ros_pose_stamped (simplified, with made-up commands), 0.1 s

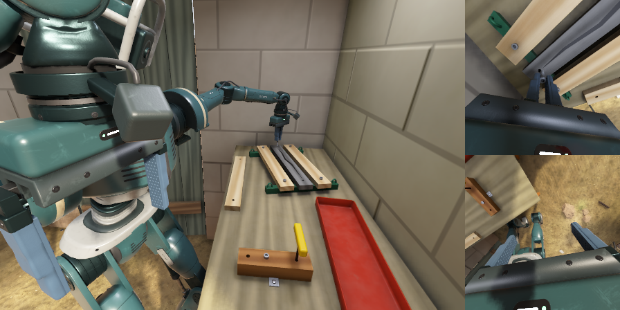R 320 -251 1161, 0 0 -100, 0 -100 0, 110. L 257 743 924, -2 1 -100, -39 -92 0, 12. Base. Camera 496 -360 1322, -38 83 -41, 91 42 0
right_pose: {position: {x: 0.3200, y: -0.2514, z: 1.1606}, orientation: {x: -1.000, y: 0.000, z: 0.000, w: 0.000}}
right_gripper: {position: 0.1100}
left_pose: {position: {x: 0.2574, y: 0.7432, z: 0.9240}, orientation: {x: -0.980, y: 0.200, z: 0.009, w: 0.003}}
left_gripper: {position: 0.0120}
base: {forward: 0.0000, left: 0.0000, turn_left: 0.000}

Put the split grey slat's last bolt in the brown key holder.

right_pose: {position: {x: 0.3200, y: -0.2519, z: 1.1606}, orientation: {x: -1.000, y: 0.000, z: 0.000, w: 0.001}}
left_pose: {position: {x: 0.2708, y: 0.6981, z: 0.9370}, orientation: {x: -0.945, y: 0.326, z: 0.005, w: 0.001}}
left_gripper: {position: 0.0000}
base: {forward: -0.0002, left: 0.0000, turn_left: 0.000}
